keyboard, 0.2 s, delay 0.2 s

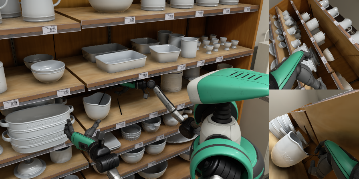R -121 625 1400, -79 59 19, -62 -74 -26, 13, tips 18 27 107, 18 67 108, 6 44 74, -10 40 66, -21 39 59. L -194 548 922, -3 -17 99, 100 -2 2, 96, tips 15 12 123, 21 -106 124, 4 -106 125, -13 -107 122, -28 -104 102. Camera 760, 0 40 92, 100 -1 0

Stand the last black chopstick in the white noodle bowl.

R> f19 w24 k8 q1 l7
